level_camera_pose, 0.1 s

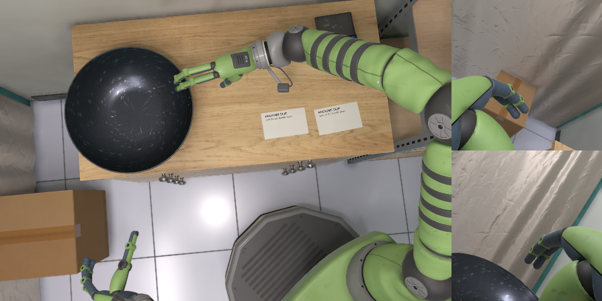R -56 975 263, -63 77 -14, -75 -64 -17, 118, tips 15 -28 141, 24 110 144, 7 111 144. L -250 914 -125, -20 60 78, 80 -35 48, 118, tips 15 27 141, 23 -110 144, 6 -110 144. Camera 1158, 0 99 10, 100 0 0
R486744316437577486425436483118t500500500i500500500m500500500 L437728219480560578580465548118t500500500i500500500m500500500

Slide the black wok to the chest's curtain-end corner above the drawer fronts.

done
